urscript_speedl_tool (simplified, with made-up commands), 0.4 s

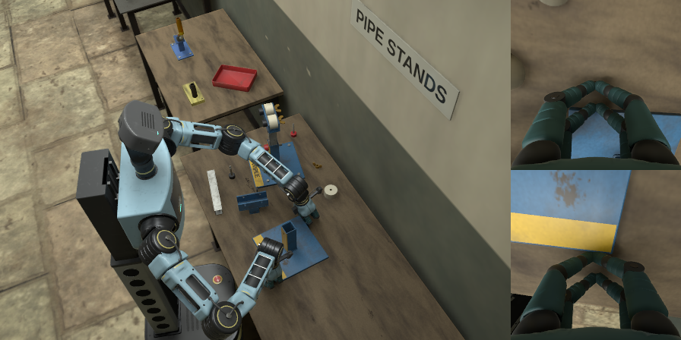R -82 1599 796, -8 100 0, 55 5 -83, 0, tips 18 -7 131, 19 1 128, -19 5 130, -19 -5 130. L 81 1594 1054, 23 97 4, 54 -10 -83, 0, tips 19 5 131, 19 -8 131, -19 -6 130, -19 7 130. Base. Camera 2375, -6 77 63, 100 8 0

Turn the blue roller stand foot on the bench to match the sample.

right: speedl(in_tool([0.049, 0.110, -0.006, -0.12, -0.01, -0.61]), a=5)
right: rq_move(255)
right: set_thumb([0.000, 0.000, 0.000])
right: set_index([0.000, 0.000, 0.000])
right: set_middle([0.000, 0.000, 0.000])
right: set_ring([0.000, 0.000, 0.000])
left: speedl(in_tool([-0.045, -0.039, -0.013, 0.02, 0.00, -0.61]), a=5)
left: rq_move(255)
left: set_thumb([0.000, 0.000, 0.000])
left: set_index([0.000, 0.000, 0.000])
left: set_middle([0.000, 0.000, 0.000])
left: set_ring([0.000, 0.003, 0.001])
set_base([0.000, 0.000, 0.000])
